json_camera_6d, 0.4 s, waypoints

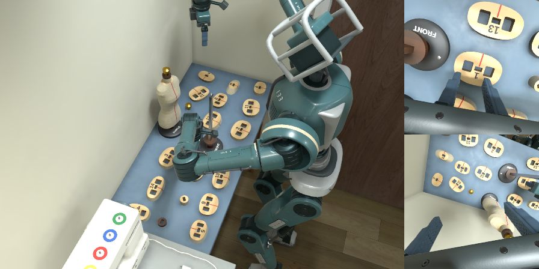R -1 -398 1755, 1 62 78, 17 77 -62, 110. L -24 84 1833, 9 64 76, -27 75 -60, 38. Base. Camera 1567, 0 -63 -78
{"right": {"position": [-0.001, -0.398, 1.755], "rotation": [0.985, -0.141, 0.102, 0.174, 0.769, -0.615], "gripper": 0.110}, "left": {"position": [-0.024, 0.084, 1.833], "rotation": [0.959, 0.154, -0.237, -0.270, 0.751, -0.602], "gripper": 0.038}, "base": [0.000, 0.000, 0.000]}

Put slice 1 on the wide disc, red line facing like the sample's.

{"right": {"position": [-0.001, -0.398, 1.755], "rotation": [0.985, -0.139, 0.102, 0.173, 0.770, -0.614], "gripper": 0.110}, "left": {"position": [-0.021, 0.100, 1.829], "rotation": [0.946, 0.252, -0.205, -0.325, 0.737, -0.593], "gripper": 0.038}, "base": [0.000, 0.000, 0.000]}
